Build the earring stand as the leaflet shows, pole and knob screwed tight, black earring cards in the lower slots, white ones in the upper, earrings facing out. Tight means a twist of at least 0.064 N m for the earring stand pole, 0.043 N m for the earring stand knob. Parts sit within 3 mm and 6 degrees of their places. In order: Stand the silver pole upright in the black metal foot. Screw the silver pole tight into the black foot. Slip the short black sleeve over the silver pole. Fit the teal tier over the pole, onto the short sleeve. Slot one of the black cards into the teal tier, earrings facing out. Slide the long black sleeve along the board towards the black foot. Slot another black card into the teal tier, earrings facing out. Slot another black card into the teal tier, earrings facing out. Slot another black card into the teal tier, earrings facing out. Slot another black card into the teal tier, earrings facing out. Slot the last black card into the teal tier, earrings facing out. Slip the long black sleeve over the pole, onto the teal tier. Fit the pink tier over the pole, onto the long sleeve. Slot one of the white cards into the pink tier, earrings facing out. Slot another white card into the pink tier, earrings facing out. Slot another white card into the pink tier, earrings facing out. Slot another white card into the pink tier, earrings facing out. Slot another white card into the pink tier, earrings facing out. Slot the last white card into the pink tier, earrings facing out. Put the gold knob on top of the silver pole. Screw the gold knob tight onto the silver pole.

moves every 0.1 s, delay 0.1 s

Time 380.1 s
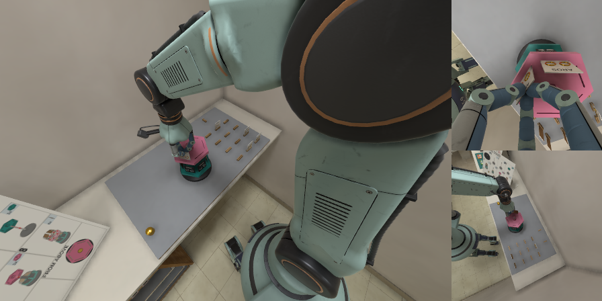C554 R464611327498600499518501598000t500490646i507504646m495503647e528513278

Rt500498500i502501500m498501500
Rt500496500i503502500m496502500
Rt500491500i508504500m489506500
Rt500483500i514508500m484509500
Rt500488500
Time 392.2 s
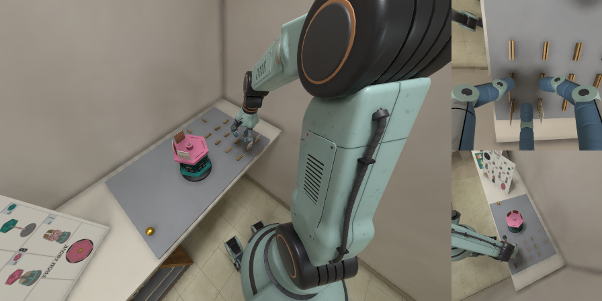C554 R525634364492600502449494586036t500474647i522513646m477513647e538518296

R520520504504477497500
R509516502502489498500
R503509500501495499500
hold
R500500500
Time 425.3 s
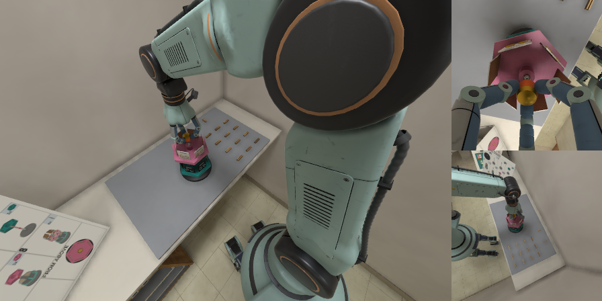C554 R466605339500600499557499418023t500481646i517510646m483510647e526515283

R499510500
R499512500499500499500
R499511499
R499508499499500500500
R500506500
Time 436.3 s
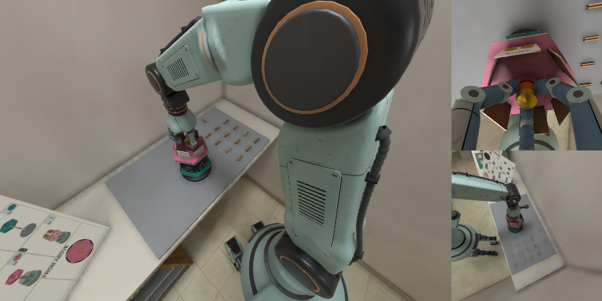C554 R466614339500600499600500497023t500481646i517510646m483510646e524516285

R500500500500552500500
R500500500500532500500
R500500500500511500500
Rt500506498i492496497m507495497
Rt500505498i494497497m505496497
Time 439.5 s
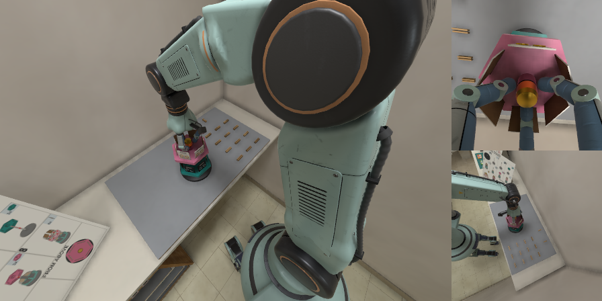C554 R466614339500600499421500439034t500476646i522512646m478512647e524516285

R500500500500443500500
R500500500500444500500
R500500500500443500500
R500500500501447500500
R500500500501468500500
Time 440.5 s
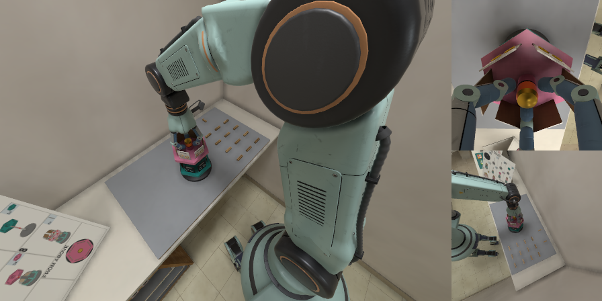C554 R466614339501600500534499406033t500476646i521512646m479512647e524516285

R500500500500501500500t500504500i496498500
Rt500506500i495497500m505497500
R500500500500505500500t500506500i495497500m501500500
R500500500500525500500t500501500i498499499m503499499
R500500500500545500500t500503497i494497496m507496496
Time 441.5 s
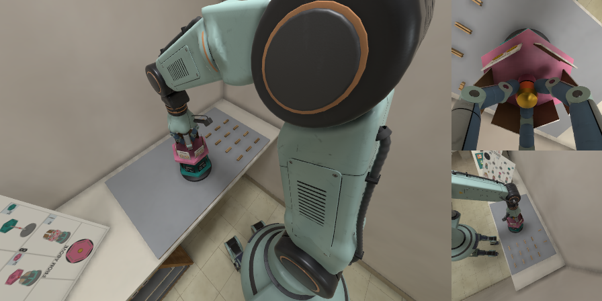C554 R466614339501600500423500436022t500481646i517509646m484509647e524516285

R500500500500557500500
R500500500500556500500
R500500500500557500500
R500500500500557500500
R500500500500557500500
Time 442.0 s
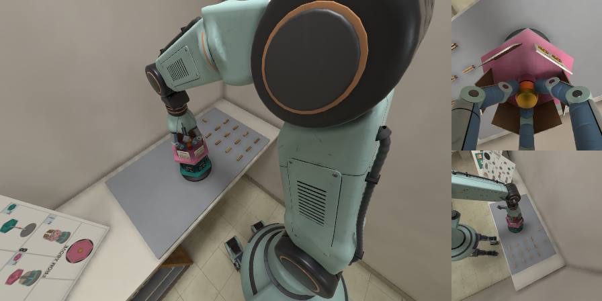C554 R466614339501600500407501538022t500481646i517509646m484509647e524516285

R500500500500556501500
R500500500500557501500
R500500500500556500500
R500500500500556500500
R500500500500557500500
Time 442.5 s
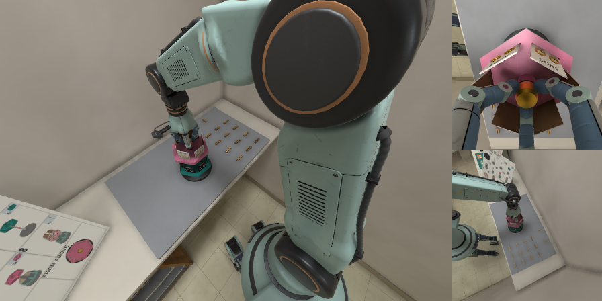C554 R466614339501600500488500599022t500481646i517509646m483509647e524516285

R500500500500556500500
R500500500500556500500
R500500500500556500500
R500500500500557500500
R500500500500556500500i489495495
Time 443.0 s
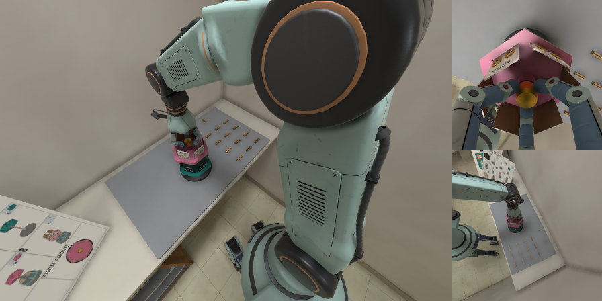C554 R466614339501600500582500557022t500481646i517509646m483509647e524516285

R500500500500556500500
R500500500500556500500
R500500500500556500500
R500500500500553500500
R500500500500532500500
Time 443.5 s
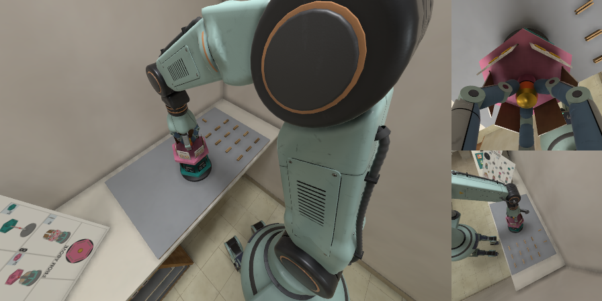C554 R466614339500600499591499458022t500481646i517510646m483509647e524516285

R500500500500512500500
hold
hold
R500500500501498500500t500506497i492496496m508495496
Rt500502499i497499499m503498499
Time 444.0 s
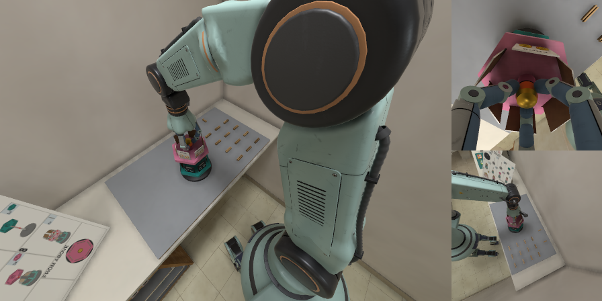C554 R466614339500600500586500449022t500481646i517510646m483509647e524516285

R500500500500499500500t500499500i501500500m499501500
R500500500500495500500t500497500i503502500m497502500
R500500500500476500500t500496500i504502500m497502500
R500500500500455500500
R500500500500445500500m498502500
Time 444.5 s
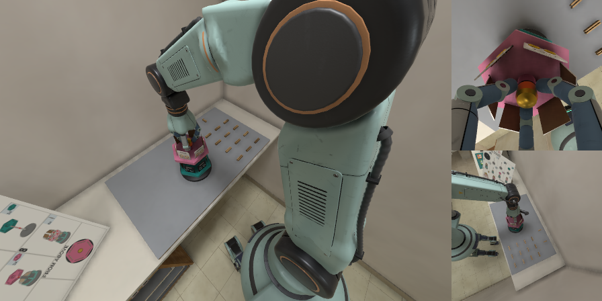C554 R466614339500600500599500484030t500477646i520512647m480511647e524516285

R500500500500444500500t500499500
R500500500500444500500
R500500500500443500500
R500500500500442500500t500499500
R500499500500444500500
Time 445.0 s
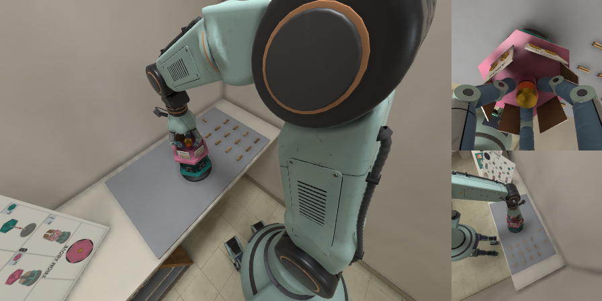C554 R466614339500600500561500579033t500476646i521512647m479512647e524516285

R500499500500445500500
R500500500500443500500
R500501500500443500500
R500500500500443500500
R500500500500444500500
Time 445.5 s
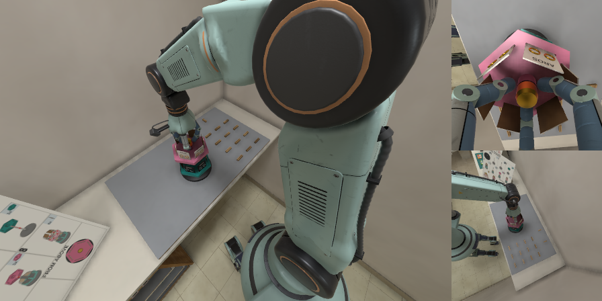C554 R466614339500600500460500592033t500475646i521512647m479512647e524516285

R500500501500444500500
R500500501500443500500
R500500500500444500500
R500500500500444500500
R500500500500444500500
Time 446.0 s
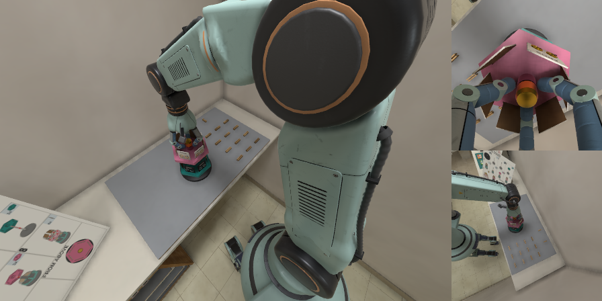C554 R466614339500600499400500509033t500475646i521512647m479512647e524516285

R500500500501443500500
R500500500501443500500
R500500500500444500500
R500500500500444500500
R500500500500444500500
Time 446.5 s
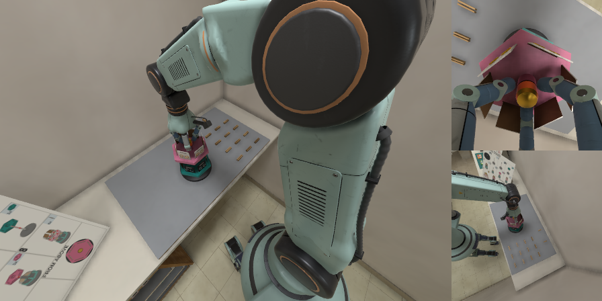C554 R466614339500600499445499417033t500475646i521512647m479512647e524516285

R500500499501444500500
R500500500501443500500
R500500500500448500500
R500500500500468500500
R500500500500489500500
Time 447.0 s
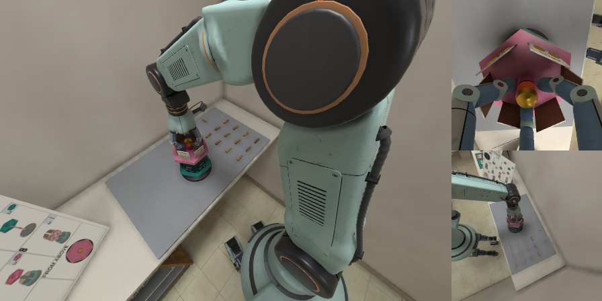C554 R466614339500600500532499405033t500475646i521512647m479512647e524516285

R500500500500498500500
hold
Rt500504500i496498500m505497500
R500500500500501500500
R500500500500502500500t500504500i496498500
Rt500504500i495497500
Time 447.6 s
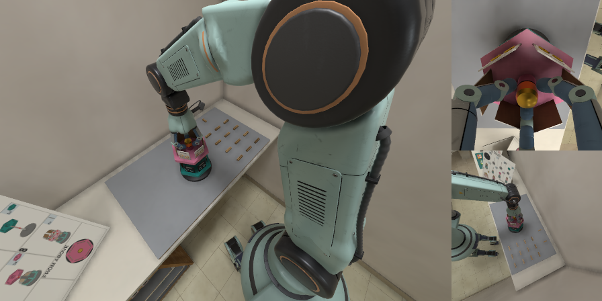C554 R466614339500600499533499406027t500478646i519511647m482510647e524516285

R500500500500505500500t500504500i500500499m500500499
R500500500500524500500t500501500i498499499m503498499
R500500500500545500500t500503498i493497496m508495496
R500500500500554500500t500506497i488494495m512493495
R500500500500556500500t500508496i487493494m513493494
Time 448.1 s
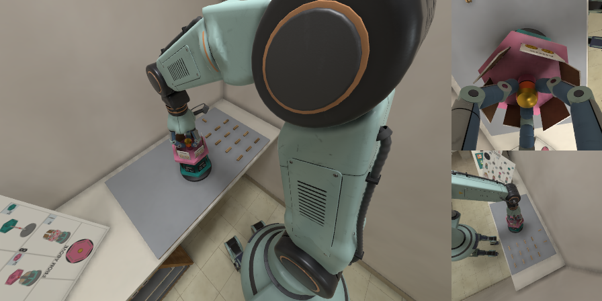C554 R466614339500600500487500401025t500480646i518510646m483510647e524516285

R500500500500556500500i488494495
R500500500500556500500
R500500500499556500500
R500500500499556500500
R500500500500557500500
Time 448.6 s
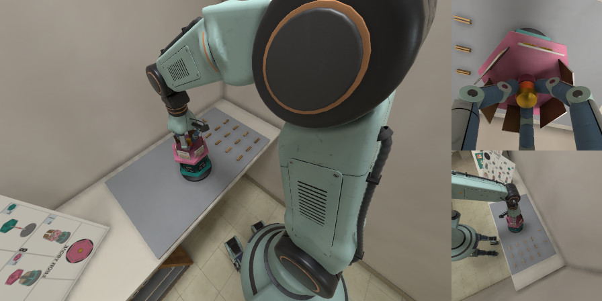C554 R466614339500600499407500463023t500480646i517510646m483510647e524516285

R500500500500557500500
R500500500500556500500
R500500500500556500500
R500500500500557500500
R500500500499557500500
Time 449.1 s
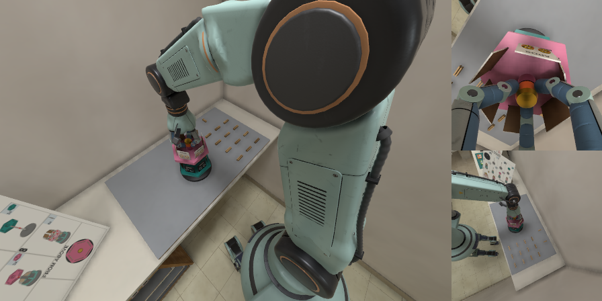C554 R466614339500600500424500564023t500480646i517510646m483510647e524516285

R500500500499557500500
R500500500500556500500
R500500500500555500500
R500500500500556500500
R500500500500557500500
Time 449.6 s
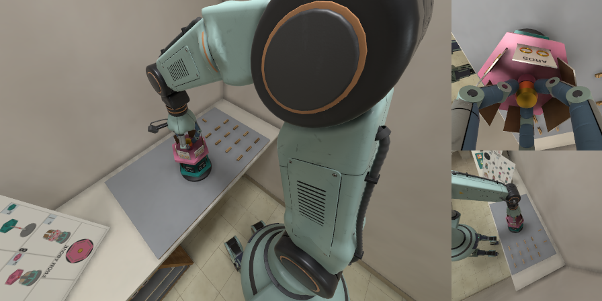C554 R466614339500600499520501598023t500480646i517510646m483510647e524516285

R500500500500557500500
R500500500500556500500
R500500500500556500500
R499500500500557500500
R499500500500557500500
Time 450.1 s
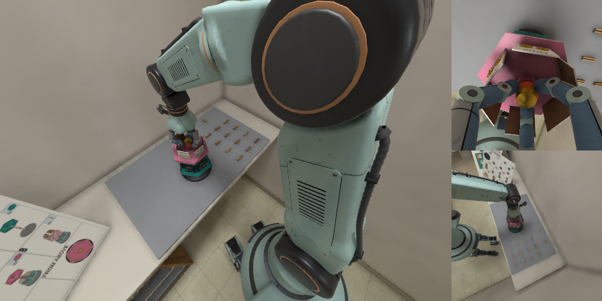C554 R466614339500600499596500530023t500480646i517510646m483510647e524516285

R500500500500557500500
R500500500500553500500
R500500500500532500500
R500500500500511500500
hold
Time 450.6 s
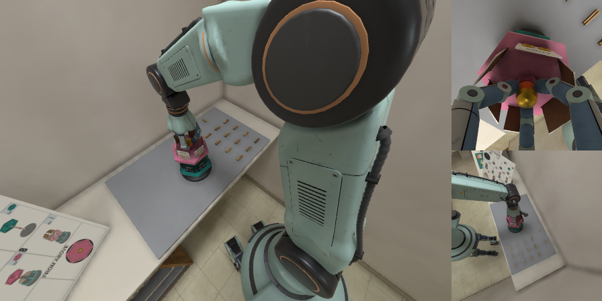C554 R466614339500600500586500449023t500480646i517510646m483510647e524516285

hold
Rt500504499i494497498m506497498
R500500500500498500500t500499500i499500500m501500500
Rt500498500i502501500m498501500
R500500500500496500500t500496500i503502500m497502500
R500500500500476500500
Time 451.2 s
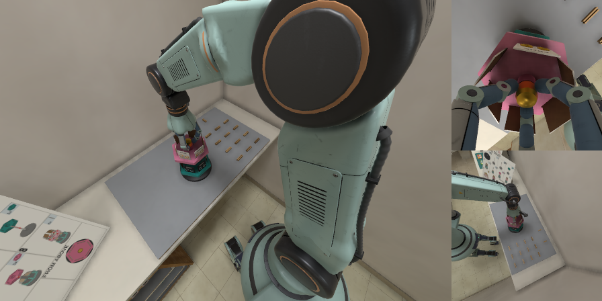C554 R466614339500600500587500451027t500478646i518511647m482510647e524516285

R500500500500455500500t500499500
R500500500500446500500t500499500i502501500m498501500
R500500500500444500500
R500500500500444500500
R500500500500443500500
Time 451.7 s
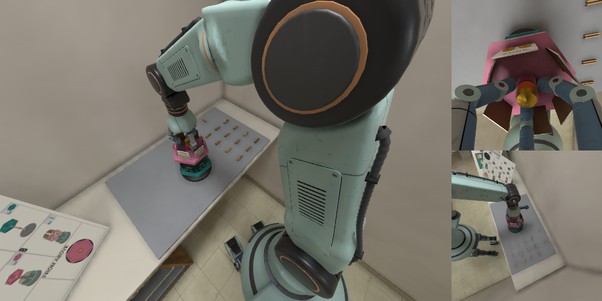C554 R466614339501600499593500536033t500476646i521512647m479512647e524516285

R500500500500443500500
R500500500500444500500
R500500500500445500500
R500500500500444500500
R500500500500443500500
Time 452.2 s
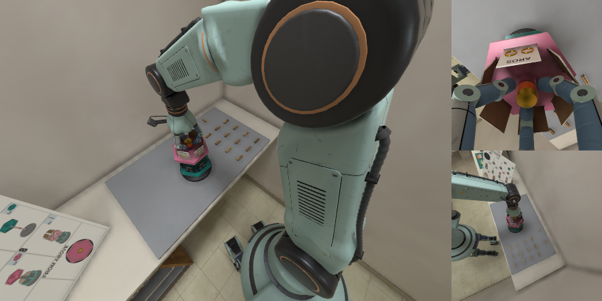C554 R466614339501600500513500599033t500476646i522512647m479512647e524516285

R500500500500444500500
R500500500500444500500
R500500500500445500500
R500500500500444500500
R500500500500443500500
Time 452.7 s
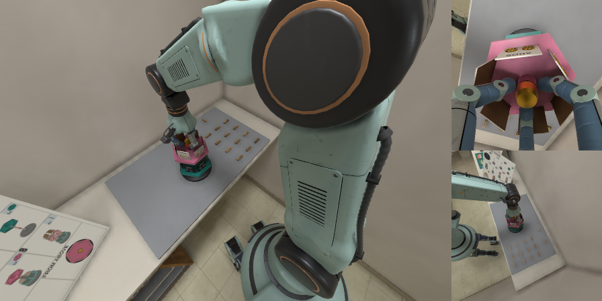C554 R466614339500600500419500558033t500476646i522512647m479512647e524516285

R500500500500444500500
R500500501500444500500
R500500501500443500500
R500500500500444500500
R500500500500444500500
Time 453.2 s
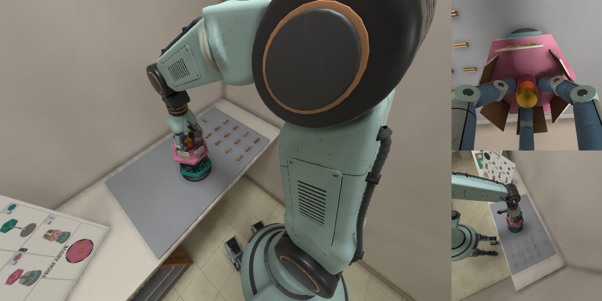C554 R466614339500600500410500457033t500476646i522512647m479512647e524516285

R500500500500443500500
R500500500501443500500
R500500500501445500500
R500500499500443500500
R500500500500447500500
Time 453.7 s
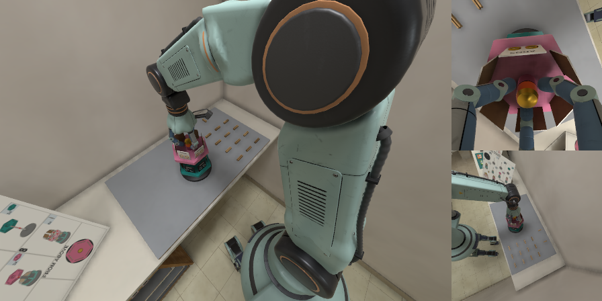C554 R466614339500600500495500400033t500476646i522512647m479512647e524516285

R500500500500468500500
R500500500500489500500
hold
hold
R500500500500501500500t500504501i495497500m505497500
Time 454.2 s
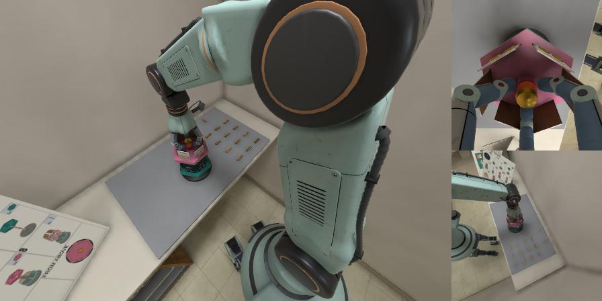C554 R466614339500600499534499406033t500476646i522512647m479512647e524516285

R500500500500502500500
Rt500504500m505497500
Rt500506500i495497500m505497500
Rt500502499i498499499m502499499
R500500500500504500500t500504498i494497497m506497497
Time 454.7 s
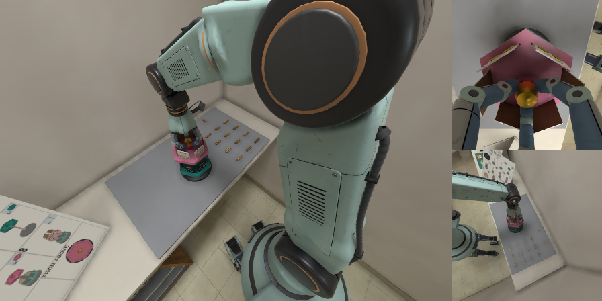C554 R466614339500600499532499405024t500480648i518510648m483510648e524516285

R500500500500523500500t500507496i490494494m510494494
R500500500500543500500m511494495
R500500500500553500500m510494495
R500500500500555500500t500507497
R500500500500555500500i490496496
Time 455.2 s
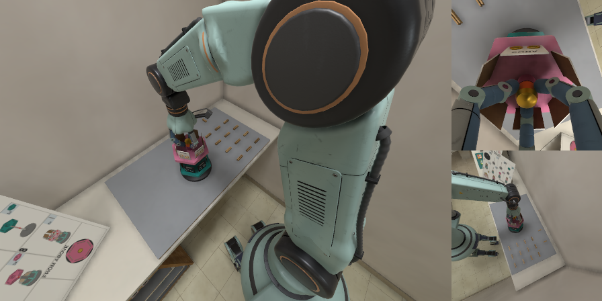C554 R466614339500600500459500409023t500481646i517509646m484510647e524516285

R500499500500555500500
R500499500500555500500
R500500500499554500500
R500500500499555500500
R500500500500554500500
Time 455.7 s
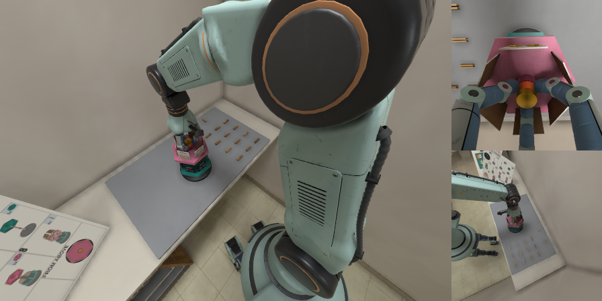C554 R466614339500600499401500490023t500481646i517510647m484510647e524516285

R500500500500554500500
R500500500500554500500
R500500500500553500500
R500500500500551500500
R500500500499545500500
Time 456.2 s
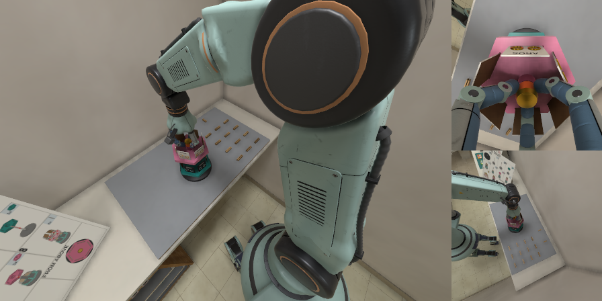C554 R466614339500600500439500579023t500481646i518508647m485511647e524516285

R500500500499538500500t500505498i491499497m505493497
R500499500500534500500i490501497m504491497
R500499500501531500500t500506498i489503497m504488497
R500500500500527500500t500507497i488503496m504486495
R500500500500523500500t500508497i489499496m505486495
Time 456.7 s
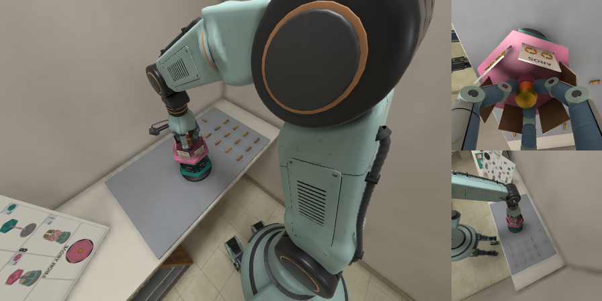C554 R466614339500600500496500600023t500480647i517509646m484511647e524516285

R500500500500514500500
hold
R500500500500501500500i488501496
hold
R500500500500501500500t500509496i487501495m507486494
R500500500500503500500t500510496i485500494m508485493
R500500500500507500500t500511496m508484493
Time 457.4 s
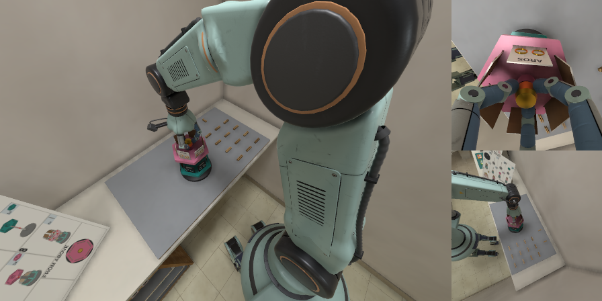C554 R466614339500600500509500600023t500480647i517508646m484511647e524516285

R501500500500511500500
R501500499500515500500
R500500499500516500500
R500500499500516500500i489496495
R500500499500516500500
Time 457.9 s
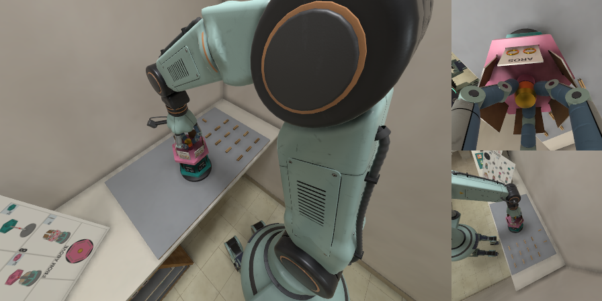C554 R466614339501600500532500595022t500480647i514510646m486512646e524516285

R500500499500515500500
R500500500500509500500
hold
hold
Rt500508497i489498496m508492496
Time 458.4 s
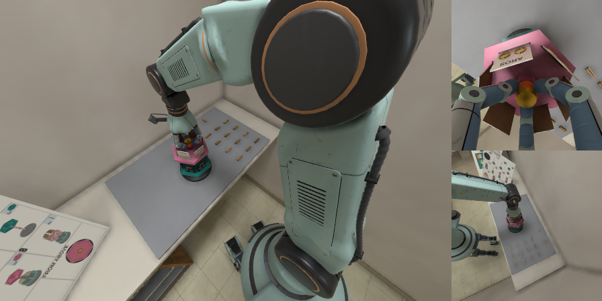C554 R466614339501600500547500588023t500480647i517509647m484510647e524516285

R499499500t500503499i496499499m502497499
Rt500499500i501501500m499500500
R500498500t500497500i503502500m497501500
R500490500t500495500i504503500m496501500
R500481500
R500480499i502501500
R500484499m498501500
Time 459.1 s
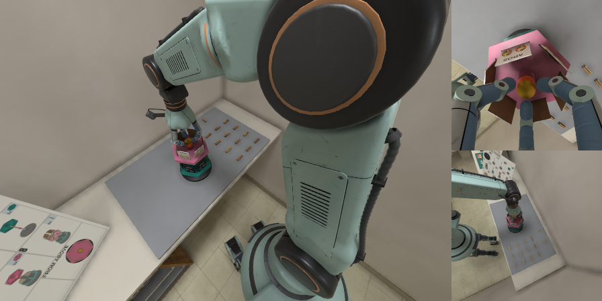C554 R466608339500600500547500588033t500475647i521512647m479511647e525515283

R500491500i501500500
R500497501
hold
R500500500
R499500499500501500500t500507500i495498500m506497500
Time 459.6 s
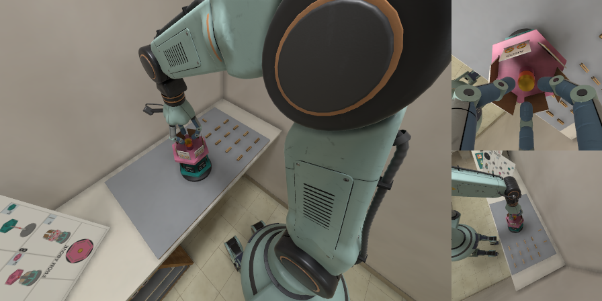C554 R466605339501600500547500588034t500475647i522512647m478512647e526515283

R496499498500507500500
R492498498500515500500t500507500i495498500
R487498496500527500500t500505499i495497499m505498499
R482499494500536500500t500505498i496497498m505497498
R482500493500536500500t500502500i497498500m502499500
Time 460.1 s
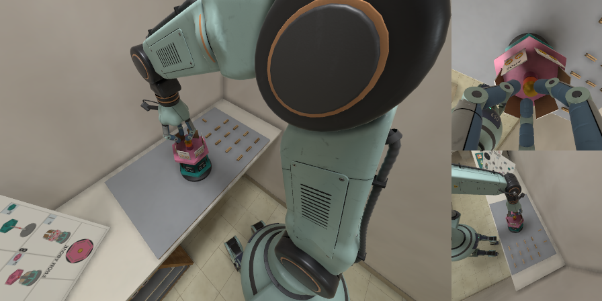C554 R460604337501600500577500564018t500484647i515509646m485508647e523516283

R484501494500531500500t500503499i497498499m504498499
R490503496500521500500t500506498i494496497m507496497
R495506498500512501500t500499500i500500501m499500500
R498504500500505501500
Ri503502502
